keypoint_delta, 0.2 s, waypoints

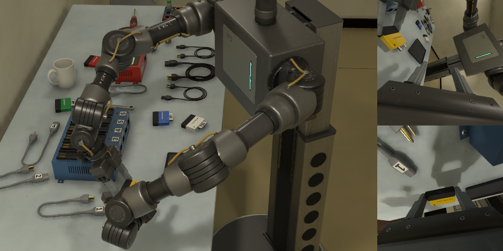R -241 1314 1416, 48 87 -13, 26 1 97, 69. L -134 1206 1293, 37 12 92, 59 -79 -14, 62. Base. Camera 2182, -2 61 79, 100 3 0

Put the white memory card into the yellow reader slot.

R502518502502500510497501491 L500500500 B500500500
